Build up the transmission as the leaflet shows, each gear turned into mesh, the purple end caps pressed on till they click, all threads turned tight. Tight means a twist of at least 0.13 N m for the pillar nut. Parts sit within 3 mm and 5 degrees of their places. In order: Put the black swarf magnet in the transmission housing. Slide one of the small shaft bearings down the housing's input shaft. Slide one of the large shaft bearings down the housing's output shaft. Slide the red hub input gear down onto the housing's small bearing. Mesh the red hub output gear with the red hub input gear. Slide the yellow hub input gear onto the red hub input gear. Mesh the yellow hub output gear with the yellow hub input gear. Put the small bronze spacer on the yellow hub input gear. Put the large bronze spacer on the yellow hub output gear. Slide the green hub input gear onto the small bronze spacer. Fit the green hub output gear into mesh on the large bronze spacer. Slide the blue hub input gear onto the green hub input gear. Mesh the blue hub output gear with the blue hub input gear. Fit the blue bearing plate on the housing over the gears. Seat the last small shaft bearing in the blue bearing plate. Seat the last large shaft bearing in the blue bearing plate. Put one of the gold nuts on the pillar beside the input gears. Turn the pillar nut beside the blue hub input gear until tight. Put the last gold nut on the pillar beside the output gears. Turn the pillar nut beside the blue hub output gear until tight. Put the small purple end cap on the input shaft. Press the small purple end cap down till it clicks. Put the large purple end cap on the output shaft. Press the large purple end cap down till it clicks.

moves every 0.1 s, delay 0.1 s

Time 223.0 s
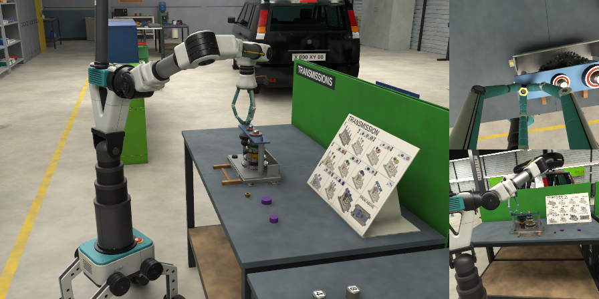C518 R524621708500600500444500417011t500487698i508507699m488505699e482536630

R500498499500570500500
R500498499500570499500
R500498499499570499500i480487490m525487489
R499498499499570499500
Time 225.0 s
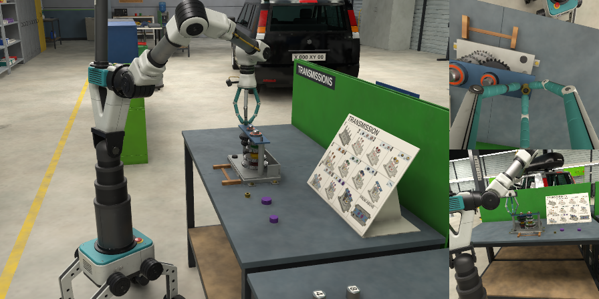C518 R525620707500600501503499600020t500484698i515509699m487510699e473513642

R499498500500430499500
R498498500500429499500i499499499
R498499501499429500500
R498499501499429500500
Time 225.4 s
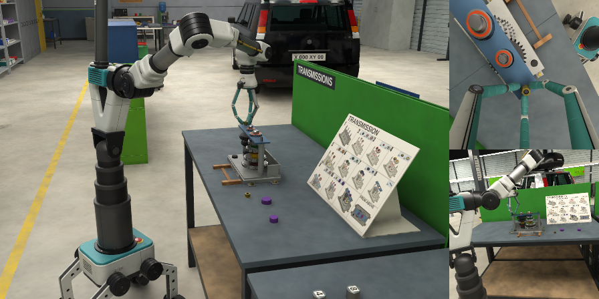C518 R525620707500600501431500572021t500484698i515509699m485510699e477523635

R498499500500429500500i501500501
R498499500500428500500
R498498500500428500500
R499498500500429499500
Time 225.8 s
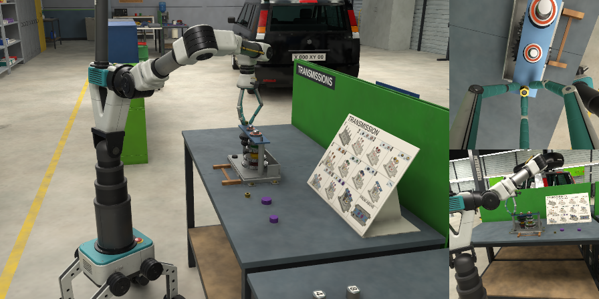C518 R525620707500600500401500490022t500484698i516509700m484511699e481534630

R499498501500429500500m502500499
R499499500500429500500m501500500
R499499500500429500500
R498499500500429500500
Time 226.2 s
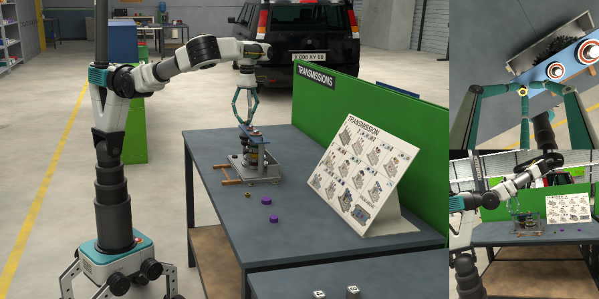C518 R525620707500600500431500428022t500484698i516509700m485511699e483539629

R498499500500429500500t500499500m499500500
R498498500500428500500m499500500
R498498500500428500500t500501500
R499499500500429500500
